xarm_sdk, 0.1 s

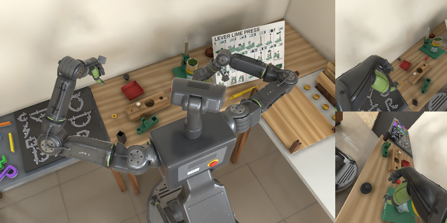R 369 -230 127, 5 0 -100, 21 98 1, 45, tips 15 17 125, 24 77 125, 6 77 125, -10 40 66, -22 39 59. L 398 225 411, -6 -25 -97, -96 26 -1, 35, tips 16 -21 125, 21 -72 125, 5 -72 125, -13 -72 122, -27 -75 109. Base. Camera -429 274 1309, 52 -21 -83, -41 -91 -3
right.set_servo_cartesian([368.7, -230.3, 127.2, 179.4, 2.6, 167.9])
right.set_gripper_position(402)
right.move_thumb(15.0, 16.8, 124.6)
right.move_index(24.0, 77.1, 125.4)
right.move_middle(6.0, 77.2, 125.5)
right.move_ring(-9.7, 40.2, 65.7)
right.move_little(-21.5, 39.4, 59.3)
left.set_servo_cartesian([398.4, 225.0, 411.2, -179.6, -14.8, -105.4])
left.set_gripper_position(313)
left.move_thumb(15.6, -21.4, 124.6)
left.move_index(20.9, -71.9, 125.1)
left.move_middle(4.5, -71.6, 125.4)
left.move_ring(-12.8, -72.0, 121.5)
left.move_little(-27.4, -74.8, 108.7)
base.move(0.0, 0.0, 0.0)

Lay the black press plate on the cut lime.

right.set_servo_cartesian([338.3, -225.5, 97.6, 179.6, 1.6, 173.1])
right.move_index(23.9, 76.8, 125.3)
right.move_middle(6.0, 77.3, 125.5)
right.move_ring(-9.7, 40.1, 65.3)
right.move_little(-21.5, 38.7, 59.5)
left.set_servo_cartesian([398.1, 225.0, 411.4, -179.5, -14.9, -105.5])
left.set_gripper_position(318)
left.move_thumb(15.5, -21.5, 124.7)
left.move_index(21.0, -72.8, 125.3)
left.move_middle(4.5, -71.8, 125.5)
left.move_ring(-12.7, -71.8, 121.9)
left.move_little(-27.3, -74.8, 108.7)
base.move(0.0, -0.1, 0.0)
